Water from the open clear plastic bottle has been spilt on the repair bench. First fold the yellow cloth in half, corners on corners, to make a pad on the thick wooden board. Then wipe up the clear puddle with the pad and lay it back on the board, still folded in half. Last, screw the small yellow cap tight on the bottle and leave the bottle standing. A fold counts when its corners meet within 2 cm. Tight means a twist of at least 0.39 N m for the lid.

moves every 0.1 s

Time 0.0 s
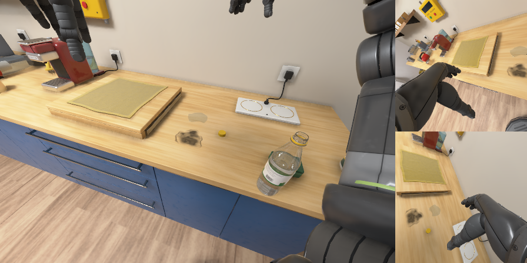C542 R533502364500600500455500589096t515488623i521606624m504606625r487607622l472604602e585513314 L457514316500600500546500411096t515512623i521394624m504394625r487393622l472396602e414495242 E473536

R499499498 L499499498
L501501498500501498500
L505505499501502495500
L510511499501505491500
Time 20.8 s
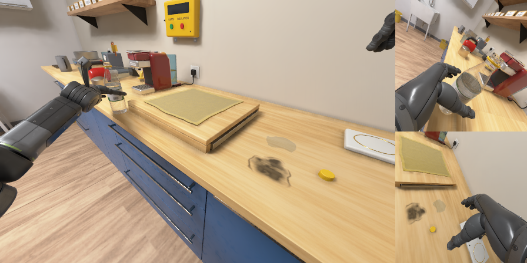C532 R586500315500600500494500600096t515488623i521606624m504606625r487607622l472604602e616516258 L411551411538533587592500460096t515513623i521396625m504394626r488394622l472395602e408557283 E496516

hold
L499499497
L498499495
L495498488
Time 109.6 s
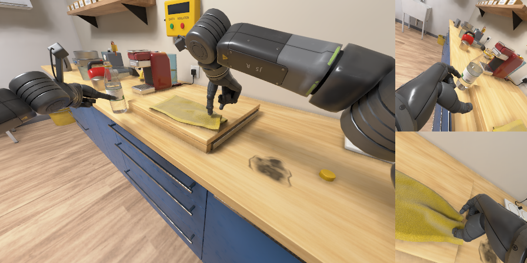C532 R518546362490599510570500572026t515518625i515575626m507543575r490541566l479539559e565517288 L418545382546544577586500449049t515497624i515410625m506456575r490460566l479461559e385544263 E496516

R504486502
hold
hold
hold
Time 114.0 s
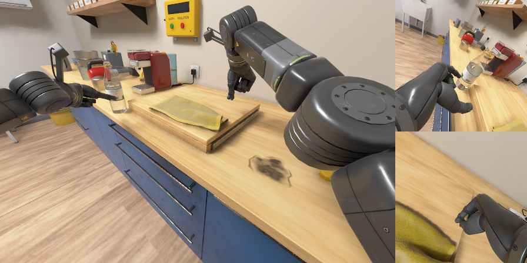C532 R533544381484599502568510572000t509548620i520543623m506545567r490542558l478541553e547523291 L418546382546544577586500449049t515497624i515410625m506456575r490460566l479461559e385544263 E496516

Rt502489503i500510503m500498508r500498508l501498507
Rt502488503i501513504m500500506r500499504l500499504
R501500497502500501500t502484502i500519504m500500506
R501500495503500502500t502484501i499518502m500500502r500500502l500500502
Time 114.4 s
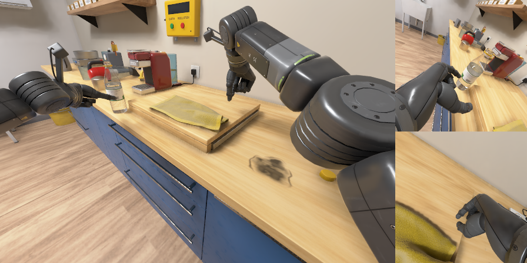C532 R533544381483599503568509572000t511537622i520556627m506544573r490541563l478539557e550523291 L418546382546544577586500449049t515497624i515410625m506456575r490460566l479461559e386544263 E496516

R501501494505501502500t502483501i498518500
R499501493506501503500t502483501i497518499
R498501493507501503500t502488501r500500501 L501499499
R498501493507501503500i498506499
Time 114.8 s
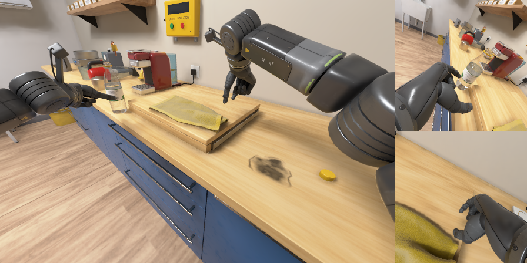C532 R532545380480597513569505572030t513516623i517578626m506544574r490540566l478539559e564521291 L418546382546544577586500449049t515497624i515410625m506456575r490460566l479461559e385544263 E496516

R499501493507501503500t501498501
R499501493507501503500i499500500
R499501494507501503500
R499501494507501503500t501501500i498499499
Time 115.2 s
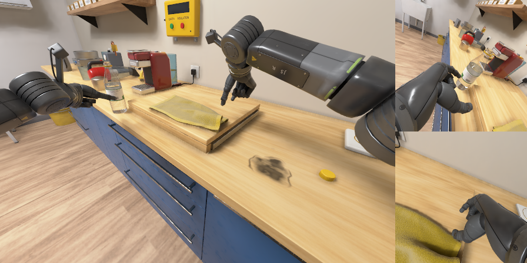C532 R531546378477594523570500571031t514515624i516579626m506544574r490540566l478539559e573521289 L418546382546544577586500449049t515497624i515410625m506456575r490460566l479461559e385544263 E496516

R499501494507501503500t501501500i499499499
R498501494507501503500
R499501494507501502500e511500497
R499501494507500502500e511500497
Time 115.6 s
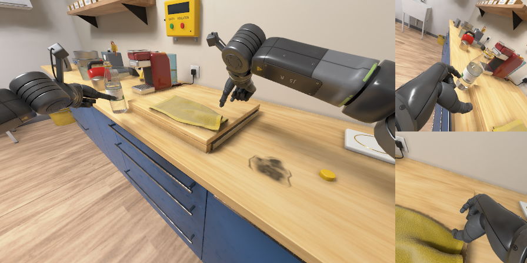C532 R530546376474591533571495570030t515516624i515578625m506544574r490540566l478539559e579521288 L418546382546544577586500449049t515497624i515410625m506456575r490460566l479461559e385544263 E496516

R498504494506500502500e510501497
R498508494504501502500
R498515495502501501500
R499519496501500501500
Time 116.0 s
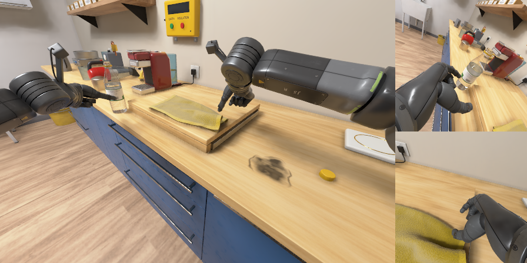C532 R528551375472588538572493569030t515516624i515578625m506544574r490540566l478539559e583522287 L418546382546544577586500449049t515497624i515410625m506456575r490460566l479461559e385544263 E496516

R499518497
R500513497
R500509497
R500506498
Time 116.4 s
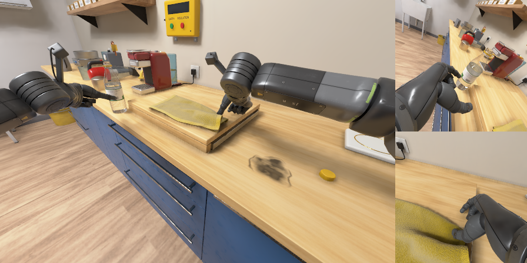C532 R528556374472588538572493569030t515516624i515578625m506544574r490540566l478539559e585524287 L418546382546544577586500449049t515497624i515410625m506456575r490460566l479461559e385544263 E496516

R500504499
hold
R501501499
hold
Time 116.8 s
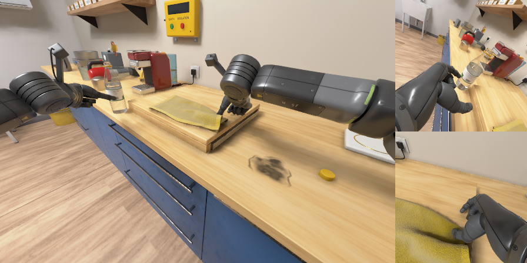C532 R528557374471588538572493569029t515517624i515578625m506544574r490540566l478539559e585525288 L418546382546544577586500449049t515497624i515410625m506456575r490460566l479461559e385544263 E496516

hold
hold
Rt499499500
Rt499498501
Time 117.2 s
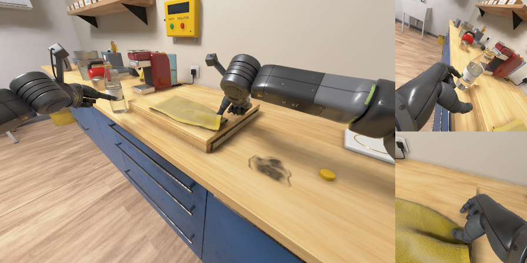C532 R528557374471588538572493569029t515517624i515578625m506544574r490540566l478539559e585525288 L418546382546544577586500449049t515497624i515410625m506456575r490460566l479461559e385544263 E496516

hold
hold
hold
R502501502t499504500i500496501
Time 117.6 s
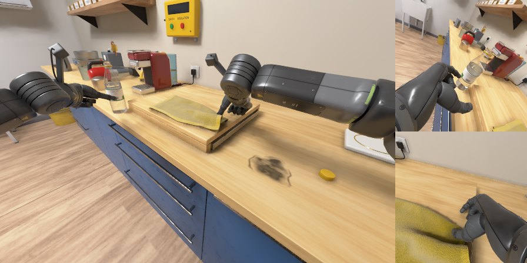C532 R528557374471588538572493569029t515516625i515578625m506544574r490540566l478539559e585525288 L418546382546544577586500449049t515497624i515410625m506456575r490460566l479461559e385544263 E496516

R505501504i500496500
R508501507t500502499i500499500
R510501509t500514498i501490498m500500499r500500499l501500499
R511501510t499503499i500499500m499500500r500500501l501500500
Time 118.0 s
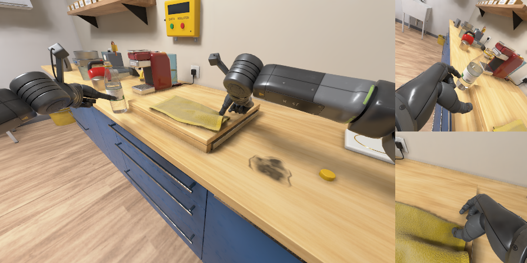C532 R530557377471588538572494569025t516518624i515573625m506544574r490540566l479539559e585525288 L418546383546544577586500449049t515497624i515410625m506456575r490460566l479461559e385544263 E496516

R511500510t500509499i501492499m500500499r500500499
R511500509t498498500i499503501m500500501r500500501l500500501
R511500509
R511500509t498498501
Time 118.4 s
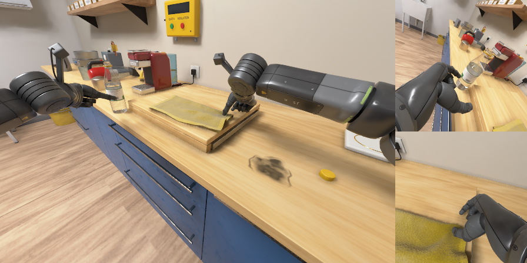C532 R534557381471588538572494569024t516519624i515572625m506544574r490540566l479539560e586526288 L418546382546544577586500449049t515497624i515410625m506456575r490460566l479461559e385544263 E496516

R511500509t498500500
R509500508
R508501507t498504500
hold
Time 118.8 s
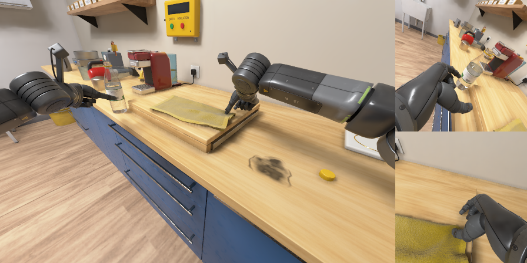C532 R537557384471588538572494569026t515517625i515572626m506544575r490540566l479539560e585527289 L418546382546544577586500449049t515497624i515410625m506456575r490460566l479461559e385544263 E496516

Rt498505500
R502501500t498506499
Rt498506499
Rt498506499
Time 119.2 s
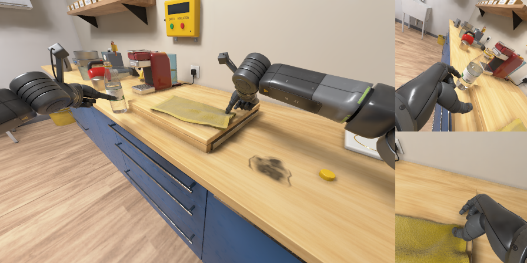C532 R537557384471588538572494569024t515519625i515572626m506544575r490540566l479539560e585527289 L418546382546544577586500449049t515497624i515410625m506456575r490460566l479461559e385544263 E496516

Rt498505499
Rt498505499
R502500501
R501500504
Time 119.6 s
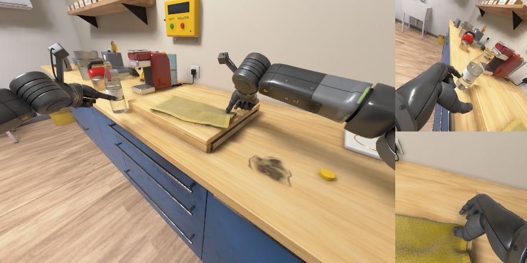C532 R537557385471588538572493569022t515522624i515572626m506544575r490540566l479539560e585527289 L418546382546544577586500449049t515497624i515410625m506456575r490460566l479461559e385544263 E496516

R500500507
R499500510
R499499509
R500497506t500502500
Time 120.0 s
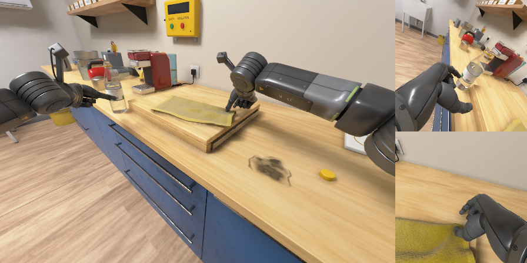C532 R537557388472588538572494569021t513523624i515572626m506544575r490540566l479539560e582528290 L418546382546544577586500449049t515497624i515410625m506456575r490460566l479461559e385544263 E496516

R501488503500500499500t501501500
R503477499499500499500t501500500
R506466492497500497500t501499500
R509460485494500493500t501498500
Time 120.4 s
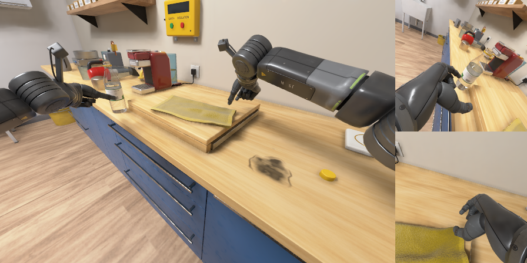C532 R538547387475590535572493570020t514523624i515572626m506544575r490540566l479539560e579525289 L418545382546544577586500449049t515497624i515410625m506456575r490460566l479461559e385544263 E496516

R509461483493500492500
R508467485493500493500t501498501
R506479490495500495500
R504490495t500499500
